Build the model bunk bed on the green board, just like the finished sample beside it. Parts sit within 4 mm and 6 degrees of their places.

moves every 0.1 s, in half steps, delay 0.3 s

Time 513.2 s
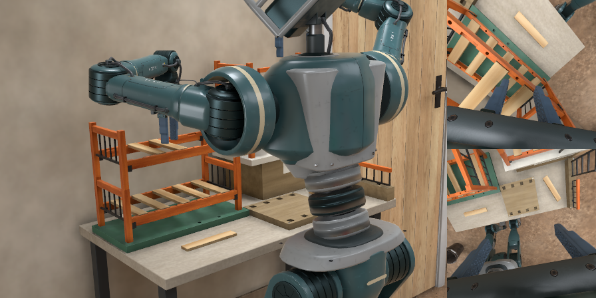C513 R552532684500600500579500561110e619508669 L465589644500600500472500404044e435536576

L544566478500464498500
L539570483500464500500
L532574487500466500500
L527574492500466498500
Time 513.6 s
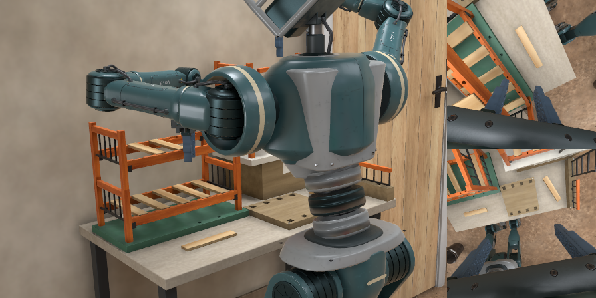C513 R552532684500600500579500561110e619508669 L477602638500600500499500400044e435542577

L525576495500464498500
L522578497502464500500
L520580498502466500500
L518580498500466500500
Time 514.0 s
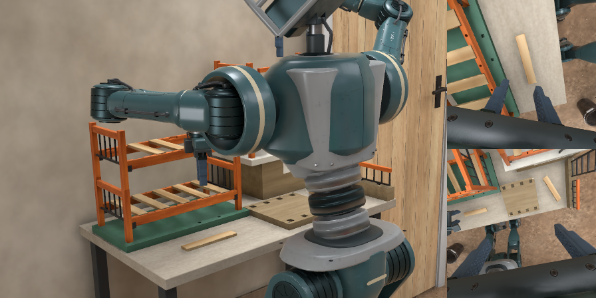C513 R552532684500600500579500561110e619508669 L482617636500600499523499403044e436550580

L516580499500464500500e517542515
L512572499500468500500
L508560500502476500500
L504538499502484500500
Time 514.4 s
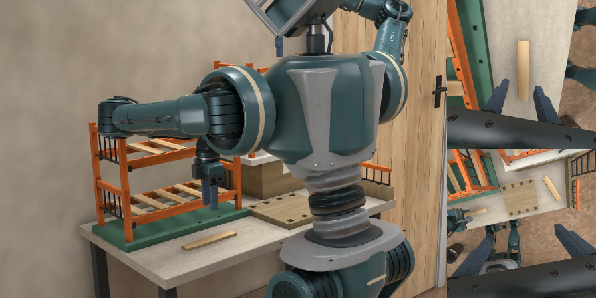C513 R552532684500600500579500561110e619508669 L487635635500600499548499412044e439560583

L502514500
hold
hold
hold
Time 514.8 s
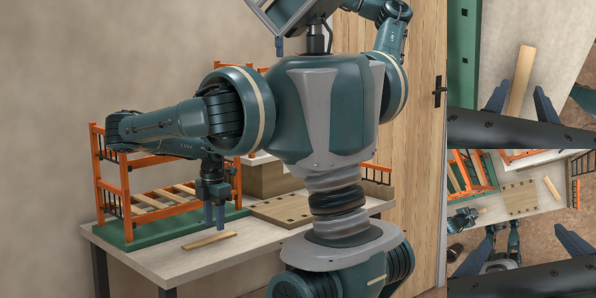C513 R552532684500600500579500561110e619508669 L488646635500600499562499421044e441566583

hold
L500518500
L498536500
L500542500
L500536500
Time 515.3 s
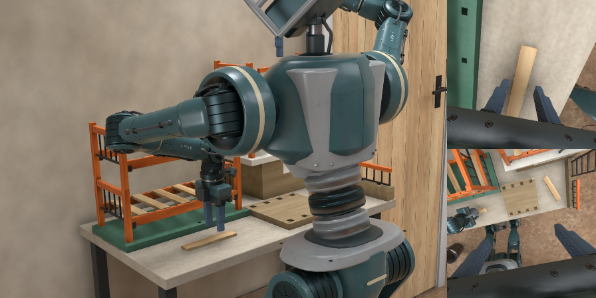C513 R552532684500600500579500561110e619508669 L488649635500600499562500421044e441567583

L500522500
hold
hold
L500498500500500502474
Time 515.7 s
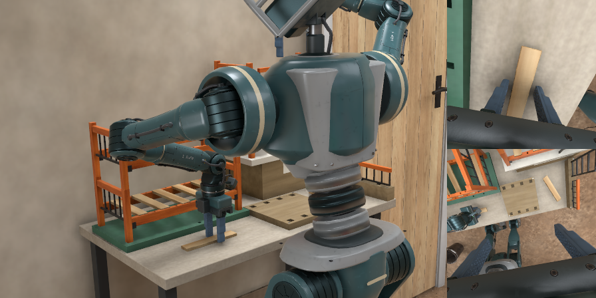C513 R552532684500600500579500561110e619508669 L488655635500600499562499421044e443571584

hold
hold
hold
hold
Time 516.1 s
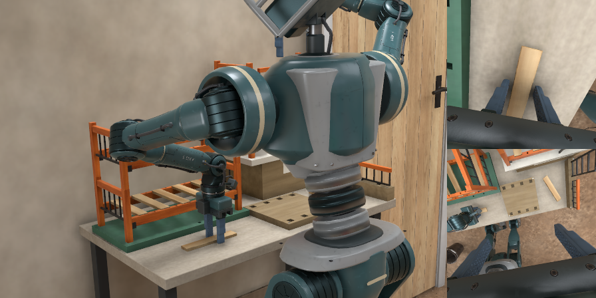C513 R552532684500600500579500561110e619508669 L488655635499600500562500421033e443570584

hold
L500498500
L500480500500502500500
L500458498500506500500
L497434497500516500500
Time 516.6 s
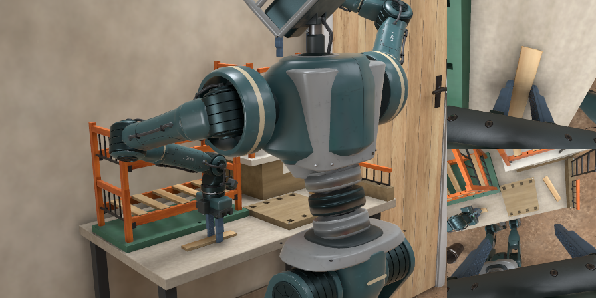C513 R552532684500600500579500561110e619508669 L488655635499600500562500421029e443570584

L495414497498528500500
L492404493498534500500
L490402490500534500500
L488404484500534500500
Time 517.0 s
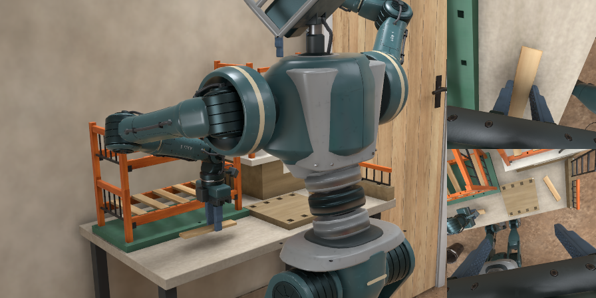C513 R552532684500600500579500561110e619508669 L487638635499600500549500413029e440562583

L483406479498536500500
L477410476498536500500
L471412478498534500500e480446463
L466412483498534500500e484448464
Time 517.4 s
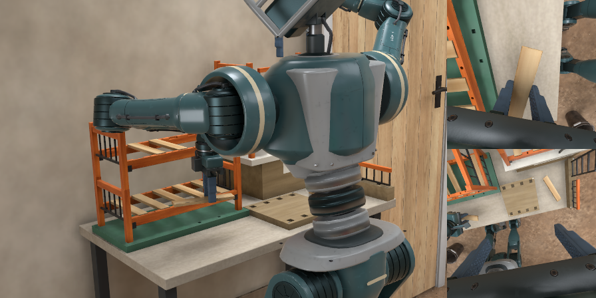C513 R552532684500600500579500561110e619508669 L484617631499600500523500403029e435550578

L459412490498536500500e486456464
L453414500500536500500e489464466
L447418509500534500500e495466475
L439430519498534500500
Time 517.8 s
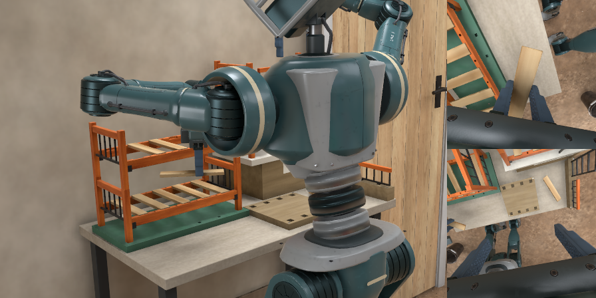C513 R552532684500600500579500561110e619508669 L476597627500600500496500400029e431539570

L432448529498536500500
L426470536500536500500
L424488537500534500500
L425500534500536502500
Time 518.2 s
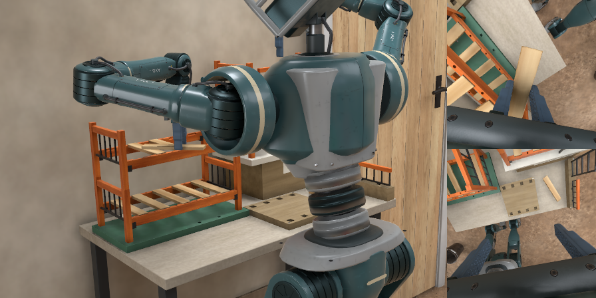C513 R552532684500600500579500561110e619508669 L464584631500600500473500404029e430534565

L431506531500536502500
L434510528500536500500
L434514528500536500500
L434516526502536502500
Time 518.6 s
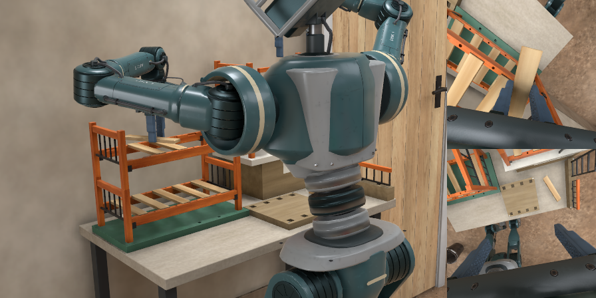C513 R552532684500600500579500561110e619508669 L446583639501600500446500416029e430536567

L438520525502534502500
L451526519500528502500
L466528513500520500500
L481518508500510500500
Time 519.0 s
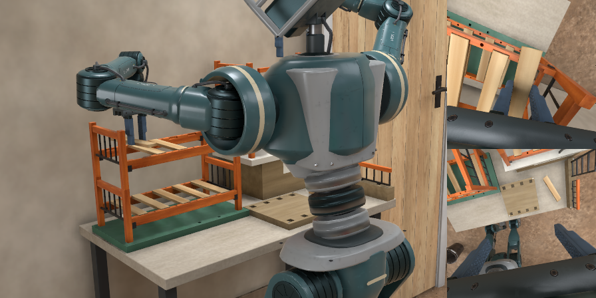C513 R552532684500600500579500561110e619508669 L433586644501600501427501431029e431538570

hold
hold
hold
L500506500
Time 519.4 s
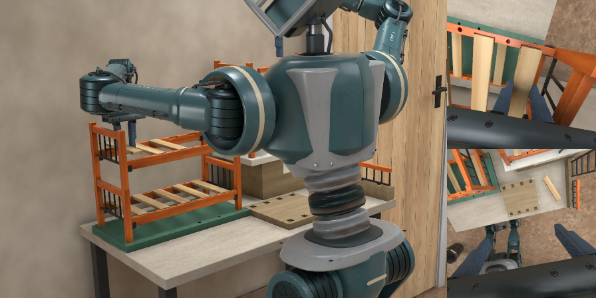C513 R552532684500600500579500561110e619508669 L429590646500600500421500438029e432540571

L502512500
L502514500
L500514500
L500514500
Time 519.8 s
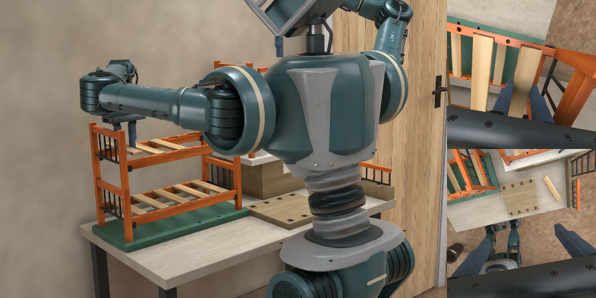C513 R552532684500600500579500561110e619508669 L429592646500600500421500438029e432541571

L500512500
hold
hold
hold
